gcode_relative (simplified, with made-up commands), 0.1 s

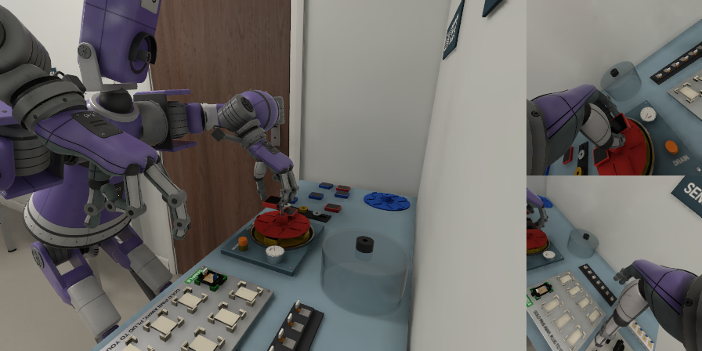R 447 -230 1033, -1 0 -100, 94 35 0, 96, tips 15 -12 123, 24 105 124, 6 106 125, -10 40 67. L 457 127 929, 0 0 -100, -100 -1 0, 33, tips 16 -22 124, 24 -70 125, 6 -70 125, -10 -43 56. Base. Camera 734 -423 1193, -46 83 -31, 88 48 -2

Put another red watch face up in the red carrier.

T2 G91 G1 X0.4 Y0.8 Z-17.2 A0.0 B0.0 C0.0 S18.7
